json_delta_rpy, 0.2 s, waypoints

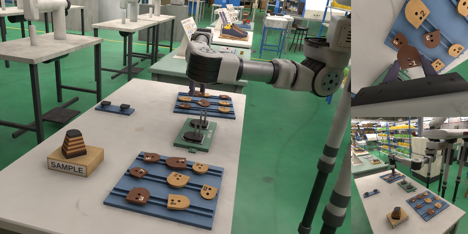R 659 -171 94, 0 -1 -100, -44 -90 1, 54. Base. Camera 345 1025 494, 29 -87 -39, -93 -35 8

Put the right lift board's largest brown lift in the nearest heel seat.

{"arm": {"position": {"x": -23.9, "y": 50.3, "z": 5.0}, "rotation": {"roll": 0.1, "pitch": 0.5, "yaw": 11.0}, "grip": 0.42}, "base": {"forward": -0.1, "left": 0.1, "turn_left": 0.0}}
